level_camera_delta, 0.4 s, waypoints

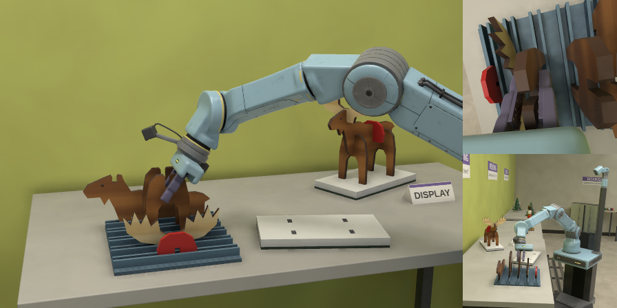R -134 367 1169, -56 82 -15, -26 0 96, 19. Base. Camera 478, 0 24 97, 100 0 0

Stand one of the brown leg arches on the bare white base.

R500500500500500500481 B500500500
